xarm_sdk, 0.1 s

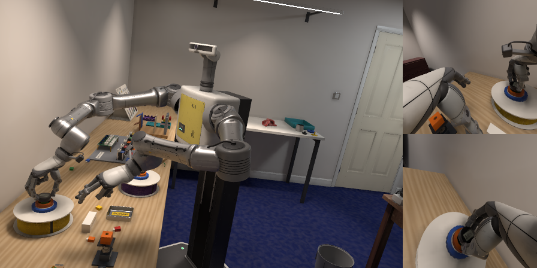R 747 70 918, 0 0 -100, 100 -1 0, 38, tips 14 24 134, 26 77 135, 7 79 135, -11 47 60. L 609 226 973, 37 -34 -86, -88 -43 -21, 104, tips 9 10 133, 25 -113 135, 7 -113 135, -11 -44 71. Base. Camera 870 1181 1513, -55 -79 -27, -83 53 14
right.set_servo_cartesian([747.0, 69.8, 917.8, 179.9, -0.2, 89.5])
right.set_gripper_position(310)
right.move_thumb(14.3, 24.1, 133.7)
right.move_index(26.5, 77.4, 134.8)
right.move_middle(7.1, 78.7, 135.2)
right.move_ring(-10.8, 46.9, 60.4)
left.set_servo_cartesian([608.9, 225.7, 972.7, -166.4, -27.2, -70.2])
left.set_gripper_position(850)
left.move_thumb(8.7, 10.2, 133.0)
left.move_index(25.5, -112.7, 134.7)
left.move_middle(6.9, -112.7, 135.2)
left.move_ring(-10.6, -43.5, 71.3)
base.move(0.0, 0.0, 0.0)

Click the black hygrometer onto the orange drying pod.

right.set_servo_cartesian([746.7, 68.5, 911.2, 179.8, -0.2, 89.5])
right.set_gripper_position(188)
right.move_thumb(14.3, 40.4, 129.7)
right.move_index(25.5, 70.9, 133.4)
right.move_middle(6.7, 70.7, 133.1)
right.move_ring(-10.8, 46.3, 60.5)
left.set_servo_cartesian([609.0, 225.7, 972.6, -166.3, -27.1, -70.2])
left.set_gripper_position(848)
left.move_thumb(8.5, 9.5, 133.4)
left.move_index(26.0, -113.3, 134.5)
left.move_middle(6.9, -112.8, 135.2)
left.move_ring(-10.6, -43.5, 70.7)
